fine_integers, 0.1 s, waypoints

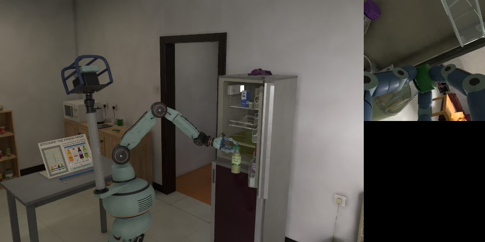R -572 -500 1174, -95 -28 -11, -29 81 51, 20, tips 0 -19 145, 13 7 146, -18 11 146. Base. Camera -1555 1153 1761, 64 -74 -21, -75 -66 0
-57215,-50000,117445,6744,-15472,-1957,2021,0,-1892,14536,1277,701,14620,-1758,1118,14609,0,0,0

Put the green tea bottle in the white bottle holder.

-58890,-49849,117874,6498,-15581,-2208,562,0,136,13400,-999,-714,13018,905,-318,12917,-25,-31,-4
